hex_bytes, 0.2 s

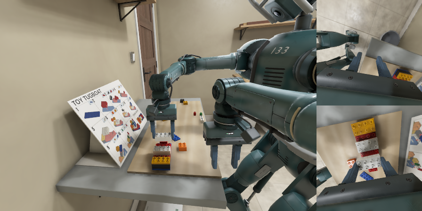R -3 313 554, 0 100 0, -100 0 10, 63. L 163 309 367, 0 100 -1, -100 0 6, 44. Base. Camera 401, -2 32 95, 100 7 0

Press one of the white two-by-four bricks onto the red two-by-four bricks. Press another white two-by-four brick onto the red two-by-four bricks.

84D8198C68008008008818008008008008008009AB800800800
